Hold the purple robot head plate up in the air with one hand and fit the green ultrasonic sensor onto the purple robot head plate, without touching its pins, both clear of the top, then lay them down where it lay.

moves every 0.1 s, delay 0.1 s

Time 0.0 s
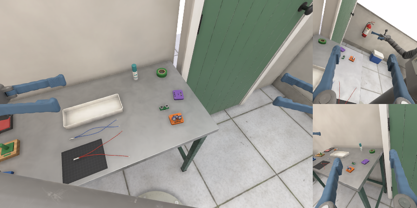C554 R598595338420507560560506580124e634600218 L437574316593512534536467413124e399634249

hold
R496502502500500498500 L502501501499500501500
R491506505500500494492 L504504503497499502496
R480513512499501486500 L508509510494498505500
R468522520499501477493 L511515519490497509495
R457528527498501469500 L515521529486496513500
R451532530498500465494 L518525538483494515496e473482525
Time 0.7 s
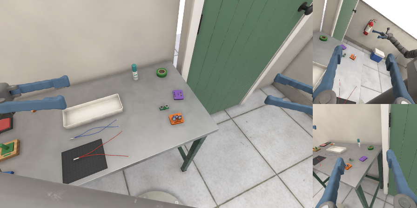C554 R591600342423521560561497580109e637596222 L440577320592520535540463416115e394631251

R450533530498499463500e514473546 L523527542482492517500e473480533
R450534530497498463493e505485557 L527527544482490518496e476477541
R451534531497497462500e494497568 L531526542482489518500e478475546
R450533532496496462494 L535526539483487518495e482472552
R450532533496495462500 L539525534484487518500e488471556
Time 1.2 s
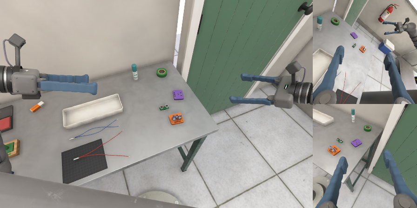C554 R572613353438555556551474582096e640590238 L449587335581547535555455430107e386624264

R450531533495495462493 L542525529485486518496e495469560
R450531533494494462500 L544524521485485518500e498465562
R450531532492493463496 L543525513486484518496e499459562
R451531531490491465500e442472595 L541525506487483518500e501454561
R453531528487490468500e437457590 L537526502488483518495e507452560
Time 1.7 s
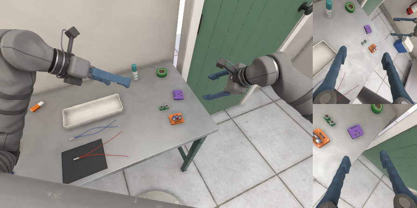C554 R549628368474585545523460589079e621588283 L468598346557575534580460455094e383607293

R459531525483490474500e434454579 L534525505489483518500e517451561
R464531521478490480500 L532525512490482518497e528451561
R470531517475490487500 L531524519491483517500e536453558
R472529514474490492500 L529522521493484516500e540457551
R478524510479492496500 L523518519495487513500e536464539
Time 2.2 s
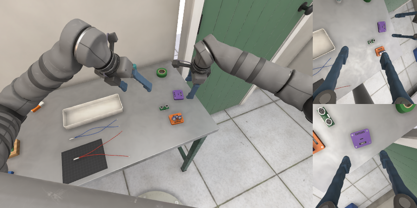C554 R534640376497598521500479598079e598575306 L481608349530590532595476479086e390591313

R484517506485495498500 L517512514497490509500e528473527
R492510503 L510507508498494505500
hold
hold
R499501500500500500500
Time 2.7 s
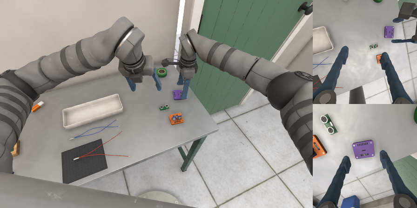C554 R528646379500600500492500600079e580573314 L487613354514594530599488493086e401581324

L501500500500500500500
hold
hold
R500504500
R500509499
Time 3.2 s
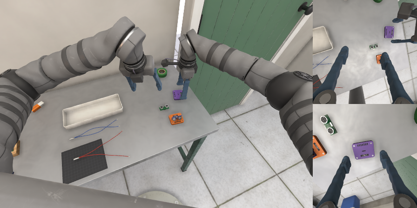C554 R528647379500600500492500600079e580573314 L488613354514594530599488493086e401581325

R500516499
R500519499500499500500
R500517500
R500512500
hold
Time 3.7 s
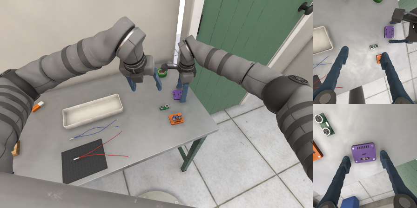C554 R528653379500600500492500600079e579576313 L488613354514594530599488493086e401581325

R500503500
hold
R501501500500500500467
hold
hold
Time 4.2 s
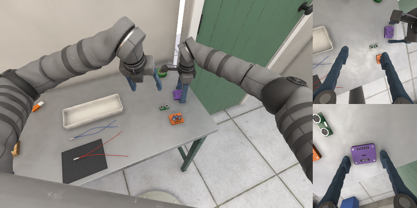C554 R528654379500600500491500600079e578577313 L488613354514594530599488493086e401581325

R500500500
hold
hold
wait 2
R500494500 L503504501500498500497
R500487500 L507509503500497499490e504503501
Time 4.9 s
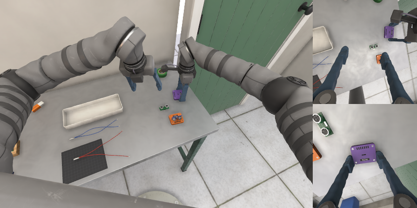C554 R528654379500600500491500600058e578577313 L488613355514594530599488493086e401581325

R501475499501500503500 L514518505499493497500e508506501
R502467497501498506500 L520527508499490495482e511509501
R504465494502496513500 L527535511498487494500e516513502
R506467490503494520500 L532541512498486493494e521514502
R508470487504492526500 L532543511497486496500e525512505
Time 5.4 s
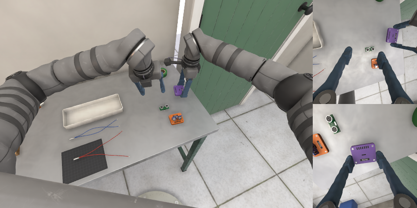C554 R529643378492600502489497599058e585574312 L495622357515594530598483505063e405583325

R510472485506491529500 L528544509495486499500e528505508
R510473485507491531500 L521542506493488505500e533493513
R510473485508492531500 L515539505490490509500e536483516
R510473485508492530500 L510533503490493512500e537479517
R510474486508493528500 L506527502491495512500e534480514
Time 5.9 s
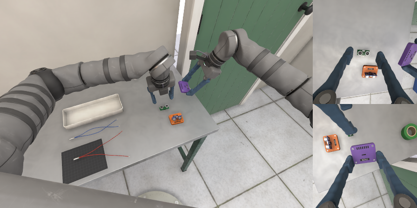C554 R532632372453588507481483597058e606581299 L504640360506597523596488524062e417584329

R508479489507494523500 L503519501494497509500e525484510
R506485492506496517500 L501512501496498505500e515489506
hold
R502496498
L500501500
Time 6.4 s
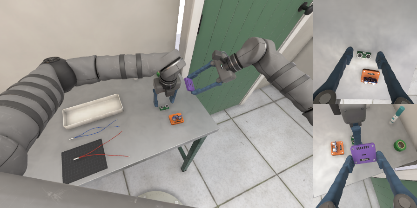C554 R535625368432572510481469593058e616588287 L505646361496599515596500528062e427578333

hold
hold
hold
L500504499
L500509498500499501500e502499501
L500516498e503498501
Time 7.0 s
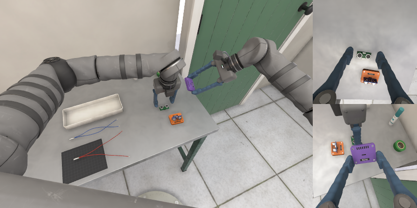C554 R535625368431572510481469593058e616589287 L505647361496599515596500528062e427578333

L500519499e503496502
L500516499e502496501
L500512500e501496501
hold
hold
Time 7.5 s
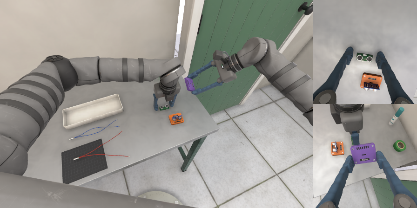C554 R535625368432572510481469593058e616589287 L505653360495599515596501529062e428577334

hold
L500500500500500500466
hold
hold
hold
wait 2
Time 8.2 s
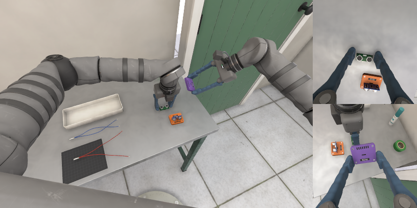C554 R535625368432572510481469593058e616589287 L505653360495599515596500529042e428576334

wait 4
L500494500
L500487500
L502474500500505498500
L505464500501512495500
L511459500503525490500
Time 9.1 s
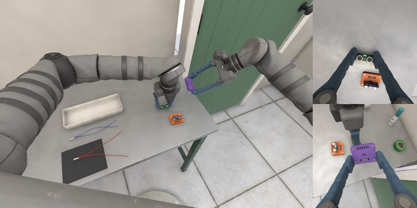C554 R535625368431572510481469593058e616589287 L506648360496599516596499527041e426573334

L516459500507537486500
L521461500511546483500
L523462500516550481500
L524462500521551481500
L524462500525551482500
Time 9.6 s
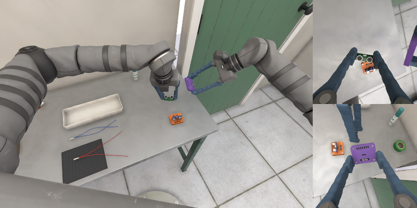C554 R535625368431572510481469593058e616589287 L512634361522595521596482479041e415569333

L524461500530549483500
L524461500533547483500
L524462500537543484500
L524462500540540484500
L524466501541535486500
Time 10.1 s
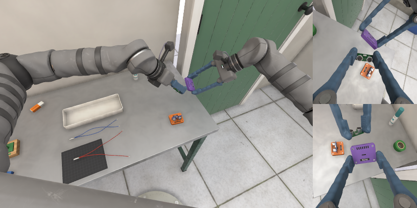C554 R535625368431572510481469593058e616589287 L523617361563572529549491413041e398572326

L525471502540530487500
L529487506531521490500e503513498
L532502510521513493500
L529515512
L522519511
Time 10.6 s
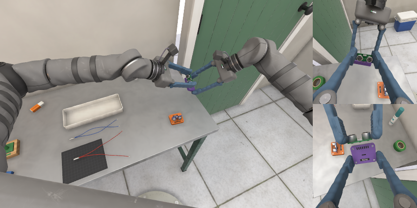C554 R535625368432572510481469593058e616589287 L533609362582548531519527406041e398576325

L511516508
L503512505
hold
hold
hold
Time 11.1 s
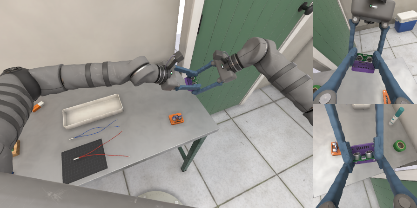C554 R535625368432572510481469593058e616589287 L538615365583546531518530406041e402580325

hold
hold
L499501499
hold
hold
L500501500
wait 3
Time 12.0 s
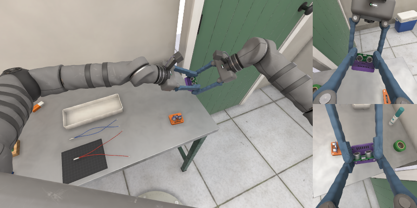C554 R535625368432572510481469593058e616589287 L538615365583546531518530406041e402580325

L499501500501500500500
L498502500
L497503500
L496504501
R500500500 L495506501
L495507502
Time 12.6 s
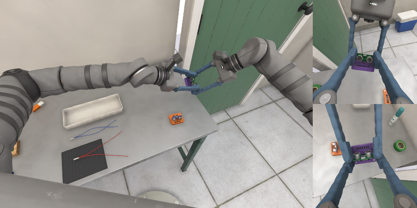C554 R535625368432572510481469593058e616589287 L537616365584545531518531407041e402581325

R501499500500500501500
hold
hold
hold
L495506502499500501500
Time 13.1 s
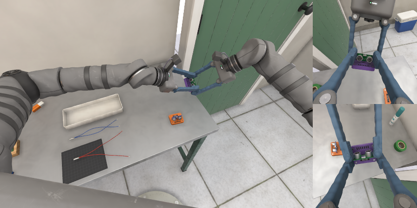C554 R535626368431572510481469593058e616589287 L537617365584545531518531407041e401582324

L494509503498501501500
L493510503
hold
L496505502
L499500501
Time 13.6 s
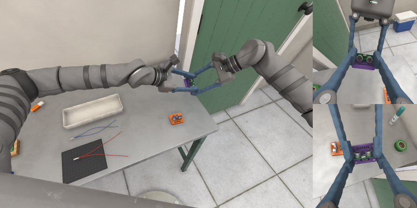C554 R534626368432572510481469593058e616589287 L536618365585545529516530406041e401580324

L502496501
L504493500
L504494500
hold
hold
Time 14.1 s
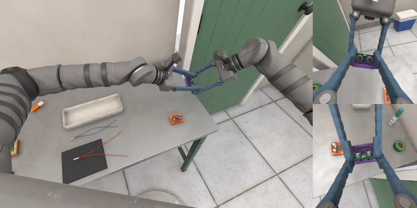C554 R535624368431572510482469593058e616589287 L536617366583547529517529406041e401580325

hold
L498501500
L496504500
L497503500
L499500500500500500511
L501499500
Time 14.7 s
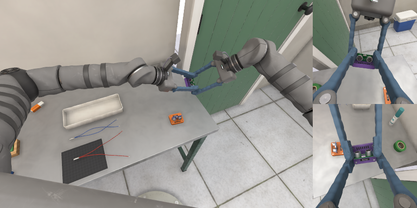C554 R535625368431572510481469593058e616589287 L536617365584546529517529406041e401580325

hold
hold
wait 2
L500499500
L497495498e496493501
L493490495
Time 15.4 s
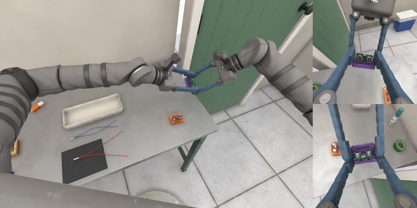C554 R535625368431572510481469593058e616589287 L536617365584546529517529406052e401580325

L484481490500500501500
R500500500500500499500 L476474486499500504506
R498503502499500497500 L465474483499499510500
R497508504497502493500 L456479483498498516514
R493517509494504486500 L448487483497497523500
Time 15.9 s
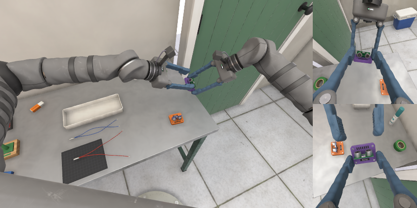C554 R535626368433574510481471594058e616588288 L526608360579553530515530406052e392570323

R491524512492506479500 L443493483496496528521
R489529516491508474500 L440496483496496531500e488442498
R488532517491509471500 L438497483496496532508e492443498
R488533518492510470500 L437497484496496532500
R489533518493510469500 L437496484496496532506
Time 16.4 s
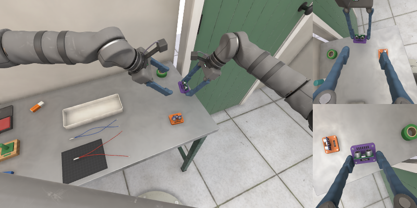C554 R531636373458590505483487598058e606582299 L505606354555578531510531405081e387553322

R491534516494509470500 L438496484496496532500
R494534512496507473500 L442496484497496531503
R497532507497505478500 L453496487497496526500
R500528504499503484500 L466497491498497519500
R501520502500501490500 L480498495
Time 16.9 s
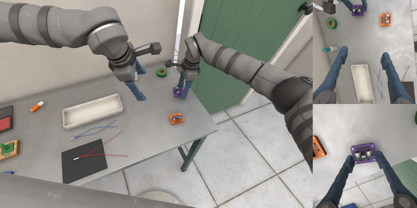C554 R528651379496600500492500600058e581576313 L481604348516594529503529404090e387534321

R500513500500500495500 L490500498499499506500
L497500499
hold
R500501500
Re500505499
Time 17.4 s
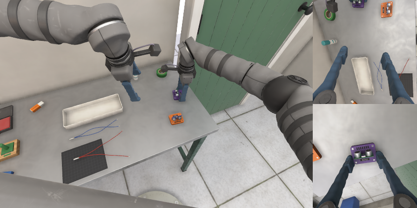C554 R528654379500600500492500600058e578576313 L478604347511595529502529404090e388532321

hold
hold
hold
hold
R500501500500500500516
hold
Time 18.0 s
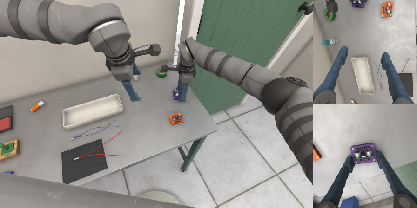C554 R528654379500600500492500600058e578577313 L478604347511595529502529404090e388532321

hold
hold
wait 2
R500498500
R500493500
R501482499501500500500
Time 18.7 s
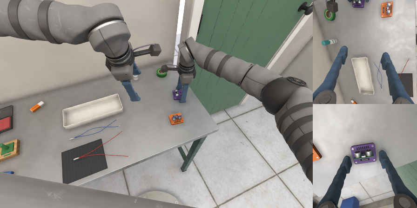C554 R528654379500600500492500600074e578577313 L479604347511595529502529404090e388532321

R501468496503500501500
R502456491508500502507
R503448482514500503500
R505444475520500504513
R506443470523500505500e561491473
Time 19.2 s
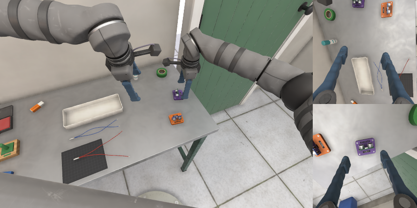C554 R529639375498599511492489599087e588572312 L479604347511595529502529404090e388532321

R505449471522500505500
R504461477517500504500
R502475485511500502500
R501487493
R500495497502500500503
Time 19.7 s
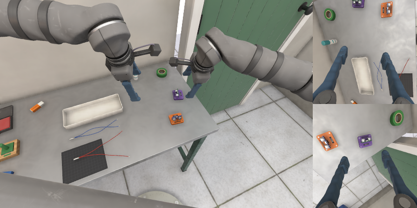C554 R530622366493593536493464593087e607569303 L478604347511595529502529404090e388532321

hold
R500500500
hold
hold
hold
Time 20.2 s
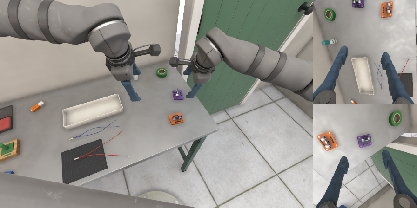C554 R531621366493593537493463593090e608568302 L478604347511595529502529404090e388532321

hold
hold
hold
hold
hold
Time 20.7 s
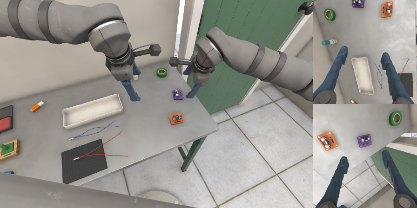C554 R531621366493593537493463593090e608568302 L479604347511595529502529404090e388532321

done
